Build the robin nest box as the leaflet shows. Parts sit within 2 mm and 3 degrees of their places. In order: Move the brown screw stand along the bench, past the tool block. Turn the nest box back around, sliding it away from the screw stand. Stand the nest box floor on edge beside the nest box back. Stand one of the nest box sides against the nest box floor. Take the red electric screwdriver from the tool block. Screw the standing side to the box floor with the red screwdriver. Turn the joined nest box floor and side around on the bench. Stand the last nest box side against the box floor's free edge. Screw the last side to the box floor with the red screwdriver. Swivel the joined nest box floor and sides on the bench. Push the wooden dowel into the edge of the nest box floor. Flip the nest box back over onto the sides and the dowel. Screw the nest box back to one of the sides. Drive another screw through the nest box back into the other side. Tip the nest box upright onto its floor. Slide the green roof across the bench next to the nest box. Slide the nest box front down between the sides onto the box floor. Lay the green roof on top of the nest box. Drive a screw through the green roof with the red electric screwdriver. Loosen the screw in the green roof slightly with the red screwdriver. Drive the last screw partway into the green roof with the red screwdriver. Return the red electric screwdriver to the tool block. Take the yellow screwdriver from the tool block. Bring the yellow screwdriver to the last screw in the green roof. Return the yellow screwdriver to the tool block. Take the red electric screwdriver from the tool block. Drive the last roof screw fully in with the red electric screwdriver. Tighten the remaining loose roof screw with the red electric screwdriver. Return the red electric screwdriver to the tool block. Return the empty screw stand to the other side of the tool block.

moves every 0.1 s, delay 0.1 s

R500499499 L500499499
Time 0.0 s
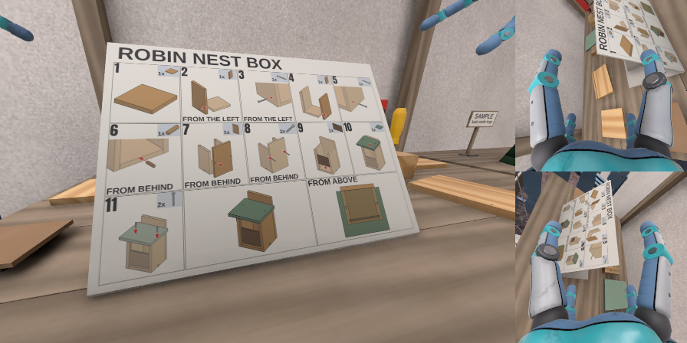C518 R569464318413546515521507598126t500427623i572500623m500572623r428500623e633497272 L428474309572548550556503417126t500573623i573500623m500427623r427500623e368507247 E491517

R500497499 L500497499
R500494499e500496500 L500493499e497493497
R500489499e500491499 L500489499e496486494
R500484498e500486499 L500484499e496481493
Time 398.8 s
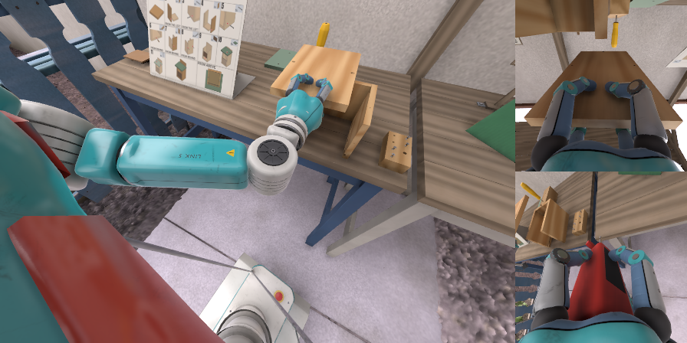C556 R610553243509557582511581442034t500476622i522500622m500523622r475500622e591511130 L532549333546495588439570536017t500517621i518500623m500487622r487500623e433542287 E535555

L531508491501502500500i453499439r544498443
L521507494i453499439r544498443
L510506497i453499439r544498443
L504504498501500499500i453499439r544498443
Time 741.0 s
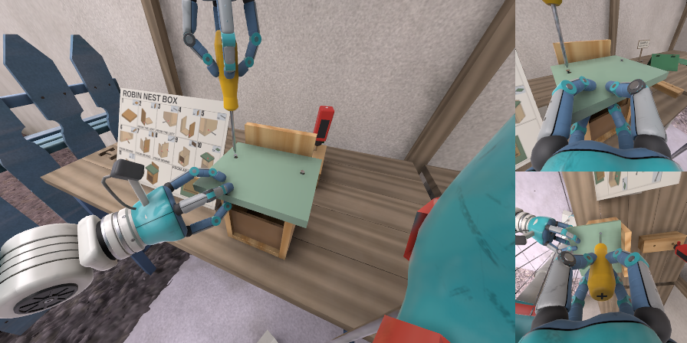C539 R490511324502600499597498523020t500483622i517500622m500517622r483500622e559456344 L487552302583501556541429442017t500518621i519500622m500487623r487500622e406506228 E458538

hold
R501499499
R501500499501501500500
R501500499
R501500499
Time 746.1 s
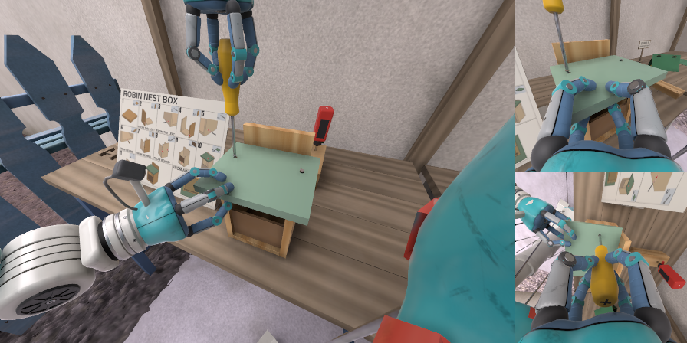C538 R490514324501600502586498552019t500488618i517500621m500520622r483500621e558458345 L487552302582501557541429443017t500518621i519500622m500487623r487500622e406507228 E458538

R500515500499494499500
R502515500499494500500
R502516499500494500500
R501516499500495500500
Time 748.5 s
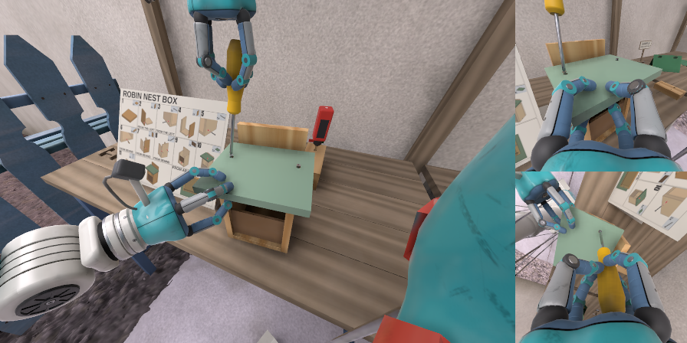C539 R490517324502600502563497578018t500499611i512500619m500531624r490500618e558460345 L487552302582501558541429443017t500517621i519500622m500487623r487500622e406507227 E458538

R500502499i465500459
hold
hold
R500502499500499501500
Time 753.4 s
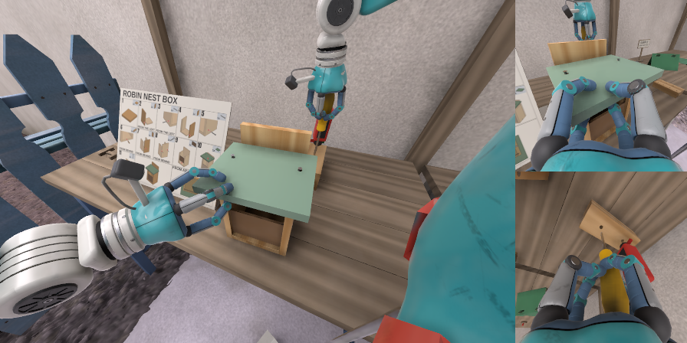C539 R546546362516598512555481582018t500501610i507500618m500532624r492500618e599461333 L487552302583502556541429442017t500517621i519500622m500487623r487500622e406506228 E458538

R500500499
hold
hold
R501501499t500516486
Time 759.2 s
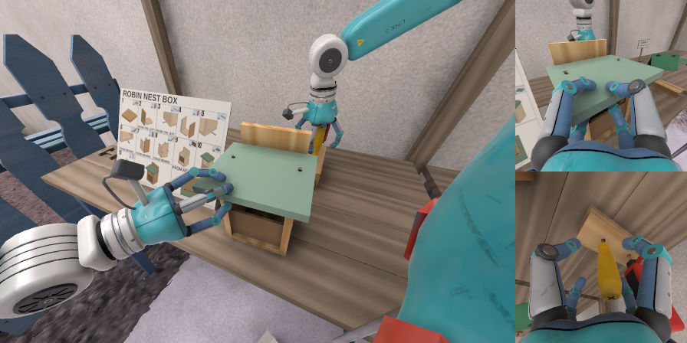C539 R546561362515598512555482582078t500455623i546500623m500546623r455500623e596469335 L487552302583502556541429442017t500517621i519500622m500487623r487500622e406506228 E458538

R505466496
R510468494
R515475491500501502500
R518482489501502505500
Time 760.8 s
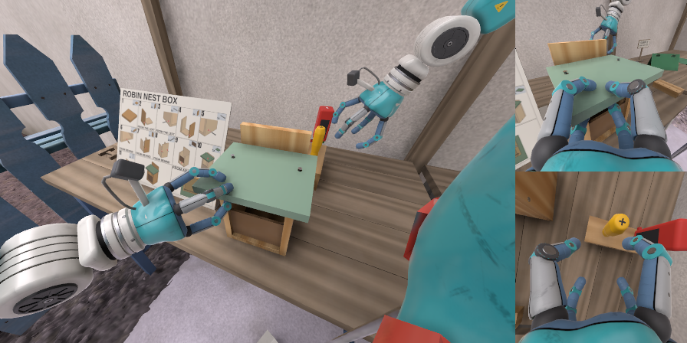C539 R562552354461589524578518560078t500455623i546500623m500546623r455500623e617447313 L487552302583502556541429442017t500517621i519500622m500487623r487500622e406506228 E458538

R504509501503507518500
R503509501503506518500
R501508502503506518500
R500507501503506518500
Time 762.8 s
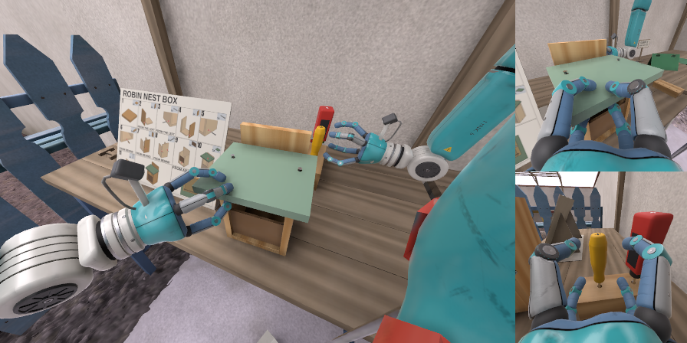C539 R556562360415500553538570560078t500455623i546500623m500546623r455500623e610489323 L487552302583502556541429442017t500517621i519500622m500487623r487500622e406506228 E458538

R496499502
R492499503t500505500i495500500m500495500
R489499504t500505499i493500499m500493499r507500499
R486499506t500515497i478500495m500478495r522500495
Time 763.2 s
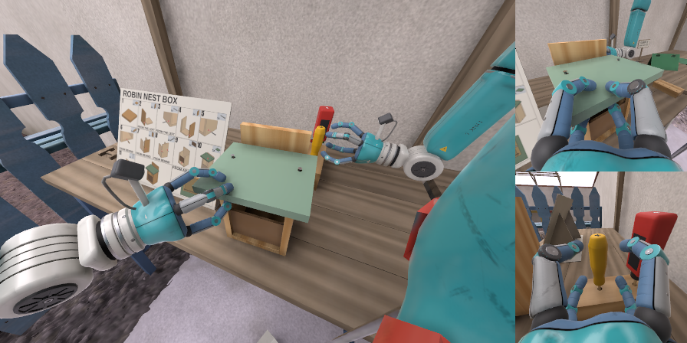C539 R553562361415500553538570560067t500460623i540500623m500540623r460500623e610490324 L487552302583502556541429442017t500517621i519500622m500487623r487500622e406506228 E458538

R484499508t500500501i499500500m500499500r500500501
R484499509t500496501
R484499508m500510502e491503506
R484499509500500501500i505500501
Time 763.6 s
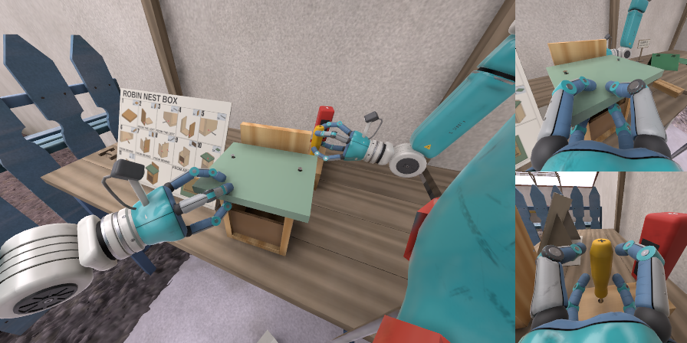C539 R546562365415500553538570560063t500461623i537500622m500537623r462500623e607491326 L487552302583502556541429442017t500517621i519500622m500487623r487500622e406506228 E458538

R485499509r498500500
R485499509
R485498508
R487498507
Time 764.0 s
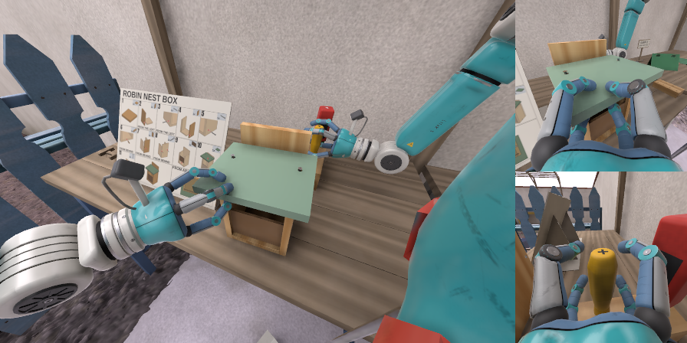C539 R540562369415500553537571560065t500461623i539500623m500539623r461500623e604493327 L487552302583502556541429442017t500517621i519500622m500487623r487500622e406506228 E458538

R490499506
R493499504
R495498502
R498498501
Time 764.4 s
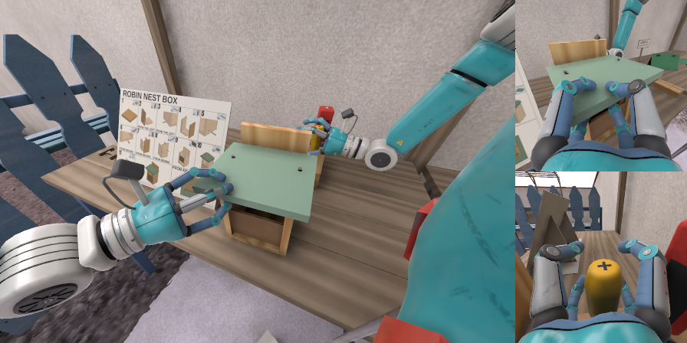C539 R536562371415500553538571560065t500461623i539500623m500539623r461500623e602494328 L487552302583502556541429442017t500517621i519500622m500487623r487500622e406506228 E458538

hold
hold
hold
Rt500518500i484500501m500485501r516500500
Rt500523502i488500503m500488503r513500503
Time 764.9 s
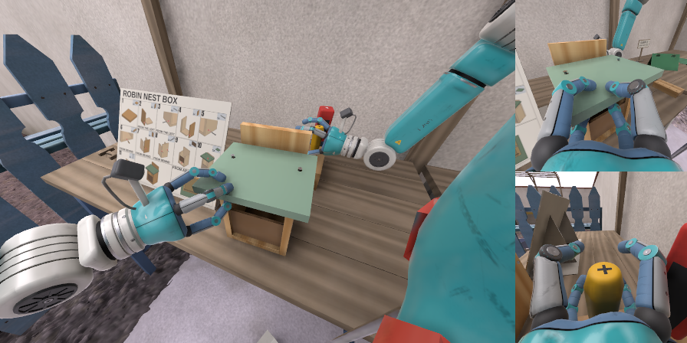C539 R536562372415500553538571560060t500464624i537500623m500537623r463500624e602494328 L487552302583502556541429442017t500517621i519500622m500487623r487500622e406506228 E458538

Rt500532492i475500492m500476492r525500492
Rt500537477i476500490m500476490r524500490
Rt500535471i476500489m500476489r524500489
Rt500527472i479500486m500479486r521500486
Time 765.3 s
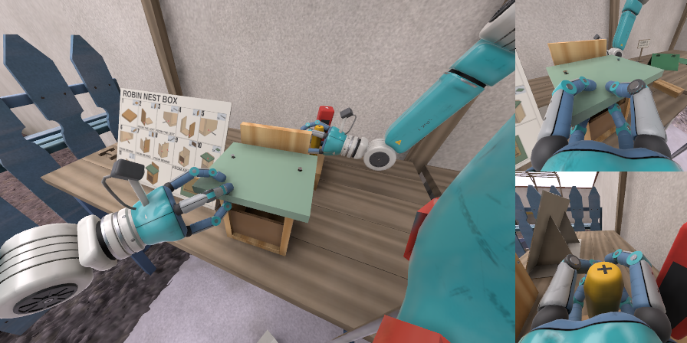C539 R536562372415500553538571560000t500507607i510500616m500513617r491500616e602494328 L487552302583502556541429442017t500517621i519500622m500487623r487500622e406506228 E458538

Rt500517479i481500484m500480485r519500484
Ri482500483m500481484r518500483
Rt500503494i483500483m500482484r517500483
Rt500501497i483500483m500482484r517500483
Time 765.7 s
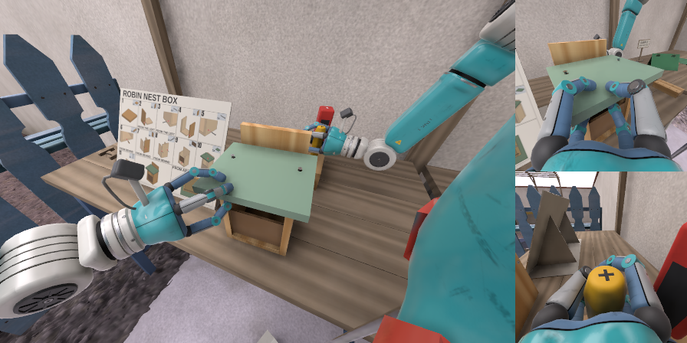C539 R536562372415500553538571560000t500523587i504500612m500508614r496500613e602494328 L487552302583502556541429442017t500517621i519500622m500487623r487500622e406506228 E458538

Rm500482484
Ri483500483m500482484r517500483
Ri488500497m500492500r507500500
Ri483500483m500514509r482500510
Rm500514509r482500510
Rt500499498i483500482m500513506r485500506
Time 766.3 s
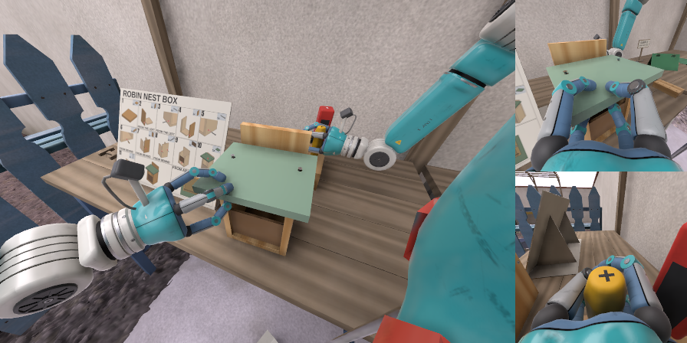C539 R536562372415500553538571560000t500524585i501500612m500510617r492500617e602494328 L487552302583502556541429442017t500517621i519500622m500487623r487500622e406506228 E458538

Rt500498495i488500480
Rt500496495i489500480
Rt500496495i490500479
Rt500497500i491500479
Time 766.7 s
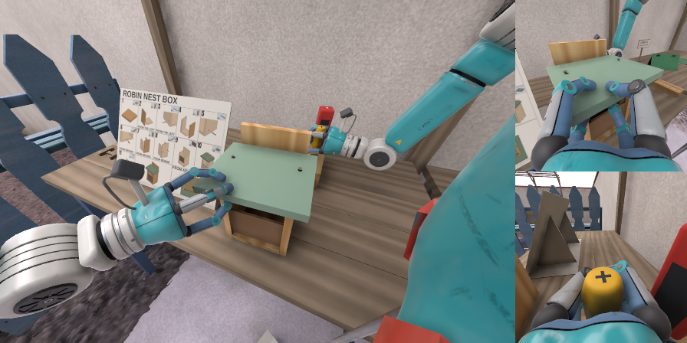C539 R536562372415500553538571560000t500522577i487500594m500522623r478500623e602494328 L487552302583502556541429442017t500517621i519500622m500487623r487500622e406506228 E458538

Rt500499507i492500479
hold
hold
hold
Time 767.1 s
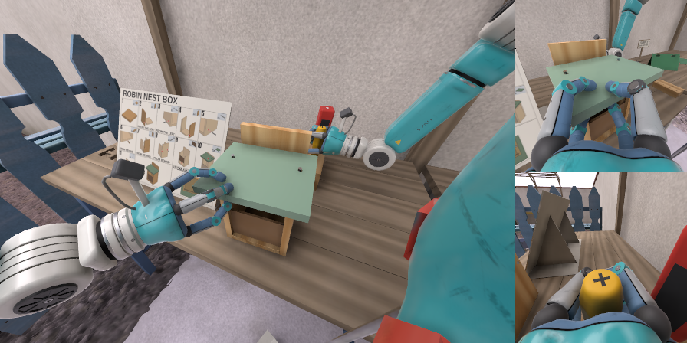C539 R536562372415500553538571560000t500522575i486500592m500523623r478500623e602494328 L487552302583502556541429442017t500517621i519500622m500487623r487500622e406506228 E458538

Ri499500504m500510500r489500501
Rt500491527i508500514m500518501r481500501
Rt500479538i516500518m500518500r481500500
R501498499500500500500t500479528i519500517m500515500r486500500
Rt500476520i522500514
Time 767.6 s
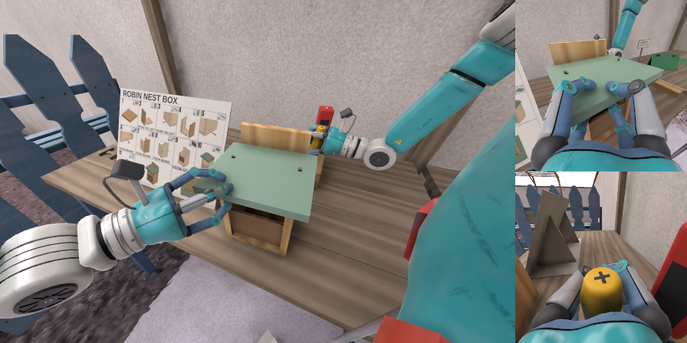C539 R536562372416500554538571560010t500515599i498500611m500538624r461500624e602493328 L487552302583502556541429442017t500517621i519500622m500487623r487500622e406506228 E458538

Rt500473515i522500509m500504499
Rt500470514i520500507
Rt500469510i520500504
Rt500471505i519500502
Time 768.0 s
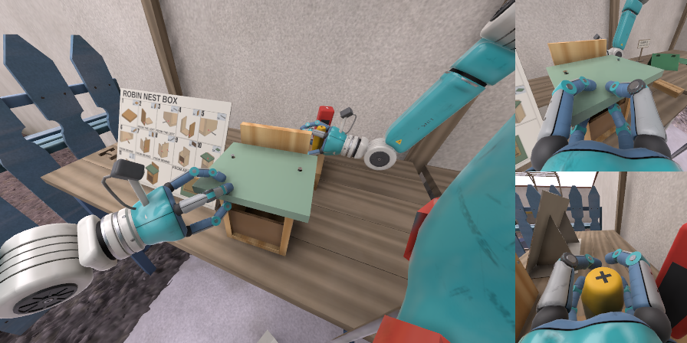C539 R536562372416500554538571560049t500482619i523500623m500544623r456500624e602493328 L487552302583502556541429442017t500517621i519500622m500487623r487500622e406506228 E458538

Rt500479502i518500500
Ri514500499
Rt500495500
R501499499t500499500i503500499
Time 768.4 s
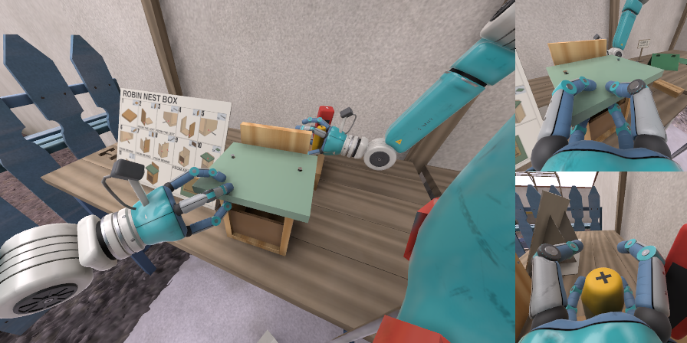C539 R536562372416500554538571560074t500457623i542500623m500544623r456500624e602493328 L487552302583502556541429442017t500517621i519500622m500487623r487500622e406506228 E458538

R503499498i501500500
R506499496
R511499493
R516499490
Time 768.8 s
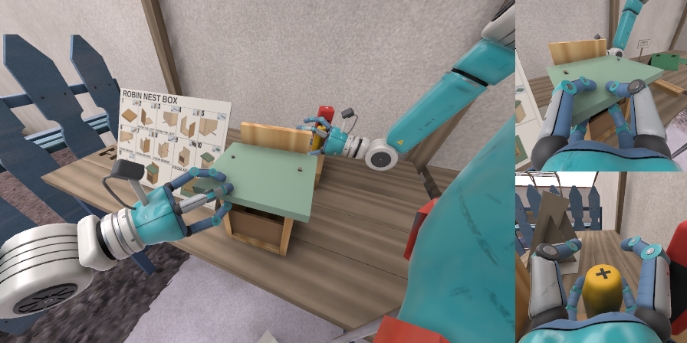C539 R537562371416500554538571560075t500456623i544500623m500544623r456500624e603493328 L487552302583502556541429442017t500517621i519500622m500487623r487500622e406506228 E458538

R521499487
R524498485500499500500
R527498485500499499500
R528498485499500498500
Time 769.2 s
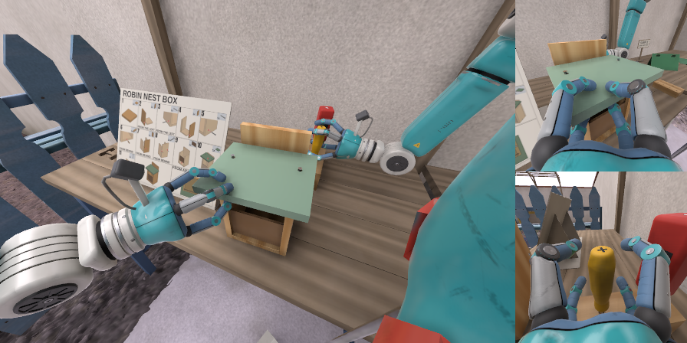C539 R546562365415500553538571560074t500456623i544500623m500544623r456500624e608491325 L487552302583502556541429442017t500517621i519500622m500487623r487500622e406506228 E458538

R527498485497499494500
R523497487496499491500
R516496490494499488500
R511496492493498485500
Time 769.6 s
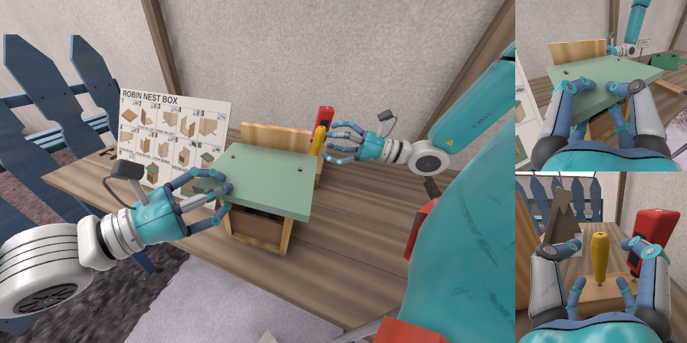C539 R557562359415512552544570557074t500456623i544500623m500544623r456500624e612482323 L487552302583502556541429442017t500517621i519500622m500487623r487500622e406506228 E458538

R508495493493498483500
R507495494493498482500
R506495494493497482500
R505494495494496482500
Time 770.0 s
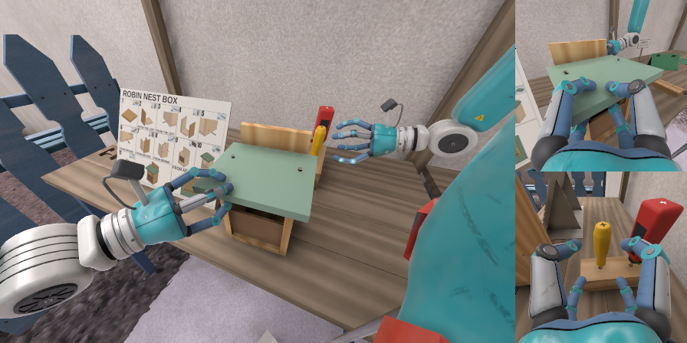C539 R560561357419535548558564551074t500456623i544500623m500544623r456500624e614471322 L487552302583502556541429442017t500517621i519500622m500487623r487500622e406506228 E458538

R504493496495496483500
R503492497496496483500
R502492497496496482500
R500491497496495482500
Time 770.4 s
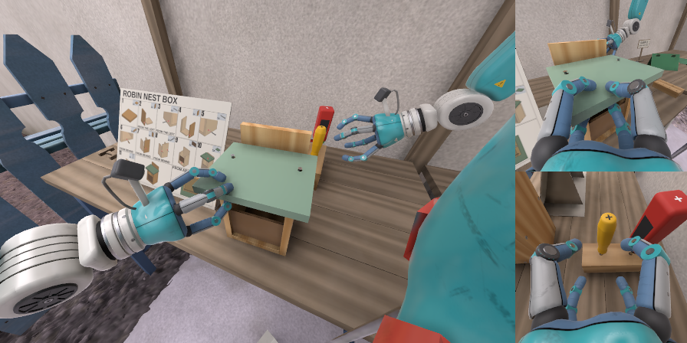C539 R562559355431561539571549551074t500456623i544500623m500544623r456500624e616456317 L487552302583502556541429442017t500517621i519500622m500487623r487500622e406506228 E458538

R500490497496494482500
R499490498497494482500
R498491498498495485500
R498492498498495488500
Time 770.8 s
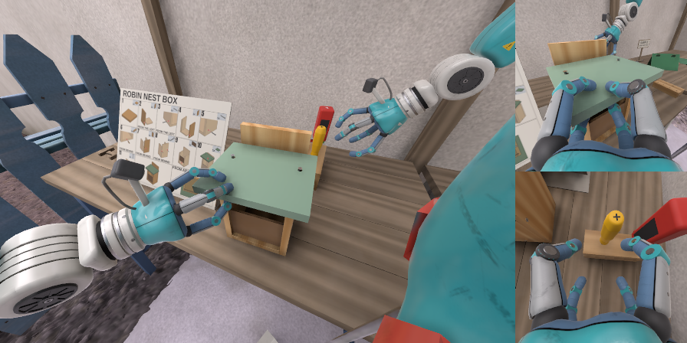C539 R562556354446579530578532555075t500456623i544500623m500544623r456500624e617449314 L487552302583502556541429442017t500517621i519500622m500487623r487500622e406506228 E458538

R499492500499496489500
R498491500499495487500e495492501
R496488500498493485500
R495486499497491482500
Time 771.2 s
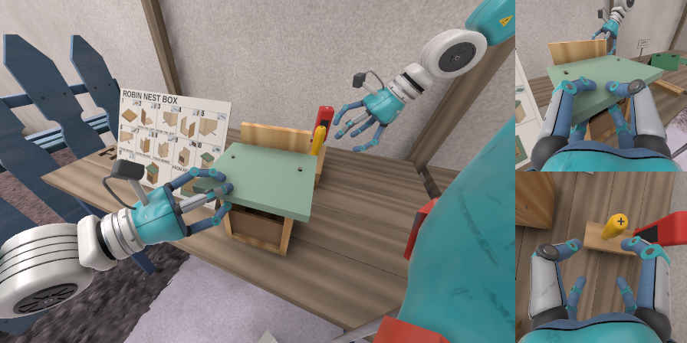C539 R562553354459588525578519559075t500456623i544500623m500544623r456500624e615445314 L487552302583502556541429442017t500517621i519500622m500487623r487500622e406506228 E458538

R492484500498491483500
R492484502499492483500
R492484504499494484500
R493483507497497485500
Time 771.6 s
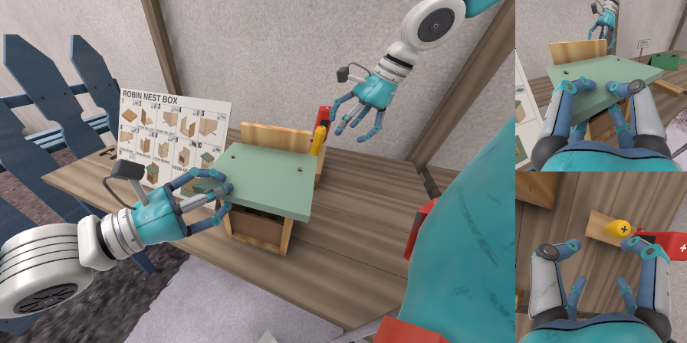C539 R559547355481596518573502569074t500456623i544500623m500544623r456500624e614446315 L487552302583502556541429442017t500517621i519500622m500487623r487500622e406506228 E458538

R494482509496502485500
R496482512496507486500
R497481514496511488500
R498482515495513489500
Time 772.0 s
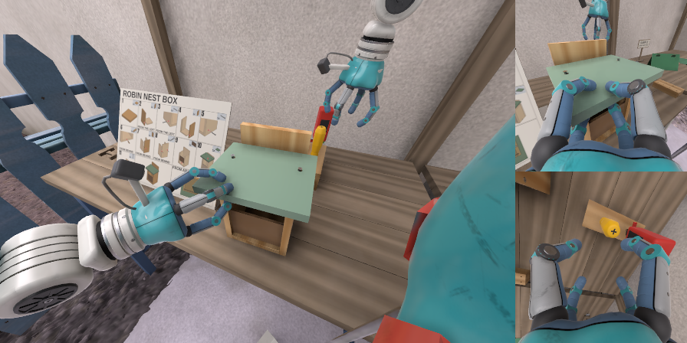C539 R557540359502599513576490565075t500456623i544500623m500544623r456500624e612453321 L487552302583502556541429442017t500517621i519500622m500487623r487500622e406506228 E458538

R498484515495515490500
R498487515496516493500
R499490514498516497500
R500493513499517500500
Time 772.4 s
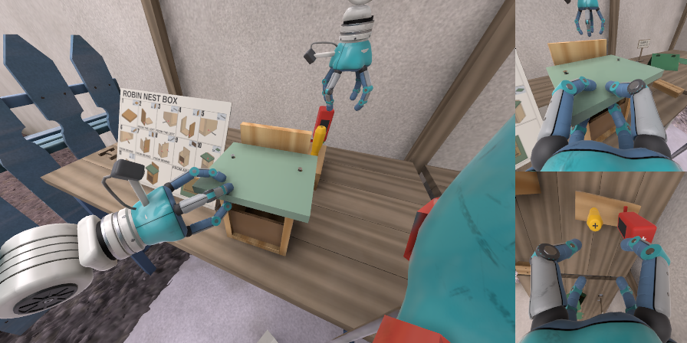C539 R556534366515599504587485547075t500456623i544500623m500544623r456500624e607460327 L487552302583502556541429442017t500517621i519500622m500487623r487500622e406506228 E458538

R501497513500518502500
R500499513501519503500
R500499513501519503500
R501498513501519504500
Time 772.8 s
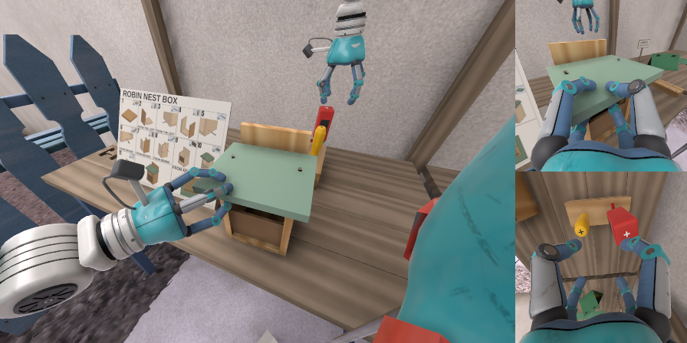C539 R556533372513599500597487522075t500456623i544500623m500544623r456500624e605463329 L487552302583502556541429442017t500517621i519500622m500487623r487500622e406506228 E458538

R501499513501518504500
R501499513502518504500
R500499513502518504500
R500499513501519504500
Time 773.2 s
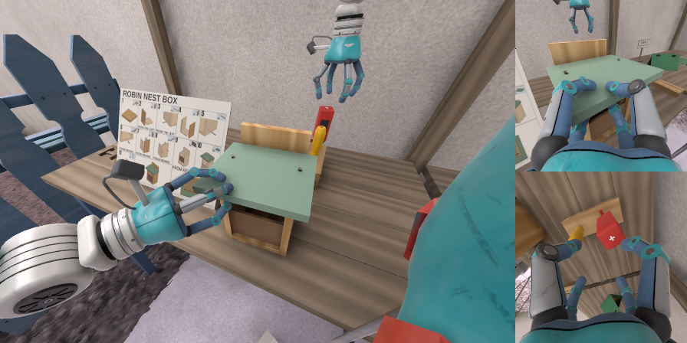C539 R557533378507600499600493494075t500456623i544500623m500544623r456500624e605464329 L487552302583502556541429442017t500517621i519500622m500487623r487500622e406506228 E458538

R500499513501519504500
R500499512501517503500
R500499510501514503500
R501498507501511503500
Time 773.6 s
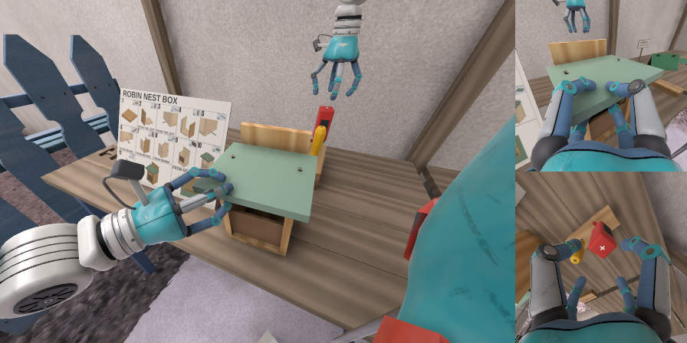C539 R556533382503600499596497471075t500456623i544500623m500544623r456500624e604466330 L487552302583502556541429442017t500517621i519500622m500487623r487500622e406506228 E458538

R501498504500507502500
R501499502500504500500
hold
hold
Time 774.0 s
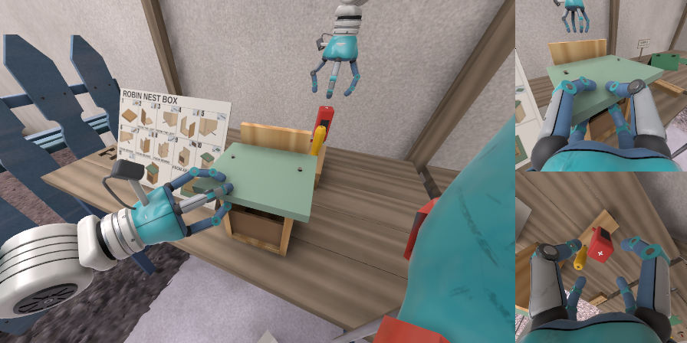C539 R556533385500600500591500459075t500456623i544500623m500544623r456500624e603466331 L487552302583502556541429442017t500517621i519500622m500487623r487500622e406506228 E458538

R500501498500497500500t500502500i498500500m500498500r502500499
R501504498500495501500t500505500i495500500m500495500r505500499
R501509498500492501500r505500500
R501513498500489500500t500505499i492500499m500492499r508500499
